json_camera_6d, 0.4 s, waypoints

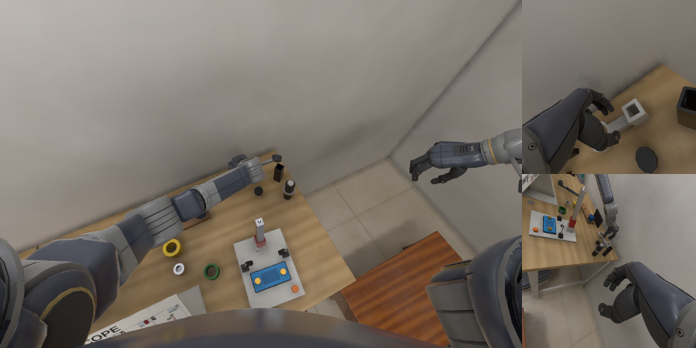R 448 10 629, 0 49 87, -93 -32 18, 32, tips 15 23 124, 24 70 125, 6 70 125, -10 40 66, -21 39 59. L -62 -2 919, 0 49 87, 44 78 -44, 39, tips 15 -20 124, 23 -74 126, 7 -74 126, -10 -40 66, -21 -39 60. Base. Head 0 60. Camera 855, 0 -49 -87
{"right": {"position": [0.448, 0.010, 0.629], "rotation": [-0.366, 0.810, -0.459, -0.931, -0.317, 0.182], "gripper": 0.032, "thumb": [0.015, 0.023, 0.124], "index": [0.024, 0.070, 0.125], "middle": [0.006, 0.070, 0.125], "ring": [-0.010, 0.040, 0.066], "little": [-0.021, 0.039, 0.059]}, "left": {"position": [-0.062, -0.002, 0.919], "rotation": [0.900, -0.381, 0.213, 0.436, 0.783, -0.444], "gripper": 0.039, "thumb": [0.015, -0.020, 0.124], "index": [0.023, -0.074, 0.126], "middle": [0.007, -0.074, 0.126], "ring": [-0.010, -0.040, 0.066], "little": [-0.021, -0.039, 0.060]}, "base": [0.000, 0.000, 0.000], "head": [0.000, 1.052]}

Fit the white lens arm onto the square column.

{"right": {"position": [0.448, 0.010, 0.629], "rotation": [-0.366, 0.810, -0.458, -0.931, -0.317, 0.182], "gripper": 0.032, "thumb": [0.015, 0.023, 0.124], "index": [0.024, 0.070, 0.125], "middle": [0.006, 0.070, 0.125], "ring": [-0.010, 0.041, 0.065], "little": [-0.021, 0.039, 0.059]}, "left": {"position": [-0.065, 0.007, 0.939], "rotation": [0.896, -0.387, 0.218, 0.444, 0.779, -0.443], "gripper": 0.039, "thumb": [0.015, -0.020, 0.124], "index": [0.023, -0.074, 0.126], "middle": [0.007, -0.074, 0.125], "ring": [-0.010, -0.040, 0.066], "little": [-0.021, -0.039, 0.059]}, "base": [0.000, 0.000, 0.000], "head": [0.002, 1.051]}
